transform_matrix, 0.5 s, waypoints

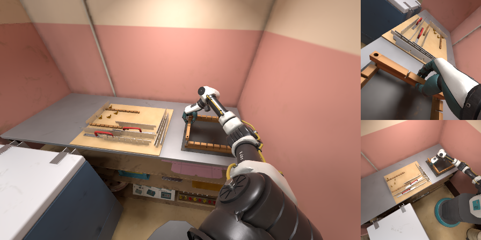R 460 -565 94, 0 4 -100, 82 57 2, 13, tips 14 33 124, 23 60 125, 6 61 125, -10 43 56, -22 42 51. Base. Head -45 38. Camera 66 -68 630, 53 -56 -64, -71 -70 2
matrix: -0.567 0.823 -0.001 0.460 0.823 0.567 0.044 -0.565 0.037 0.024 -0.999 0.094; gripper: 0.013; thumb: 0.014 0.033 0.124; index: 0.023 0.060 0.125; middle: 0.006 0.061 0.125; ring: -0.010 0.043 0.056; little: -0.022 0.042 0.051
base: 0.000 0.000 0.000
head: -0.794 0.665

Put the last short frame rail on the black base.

matrix: -0.567 0.824 -0.003 0.462 0.823 0.567 0.044 -0.564 0.038 0.023 -0.999 0.089; gripper: 0.000; thumb: 0.016 0.051 0.117; index: 0.021 0.049 0.121; middle: 0.006 0.053 0.121; ring: -0.011 0.042 0.056; little: -0.021 0.041 0.052
